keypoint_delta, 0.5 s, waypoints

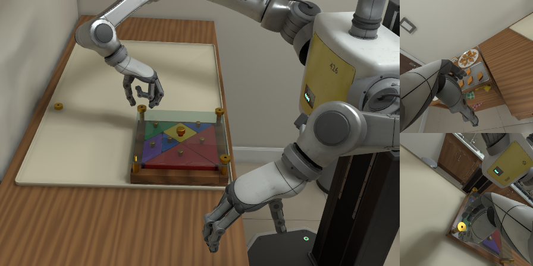R -121 702 1156, 1 100 -1, 100 -1 2, 36, tips 14 25 134, 26 77 135, 6 76 135, -11 43 71. L 112 577 556, 0 100 0, 97 0 24, 104, tips 9 10 133, 25 -112 135, 6 -113 135, -11 -113 131. Base. Camera 810, 3 57 82, 100 -6 0

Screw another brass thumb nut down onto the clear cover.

R501500497529499460467500547t500500500i500500500m500501499r500500499 L501500499
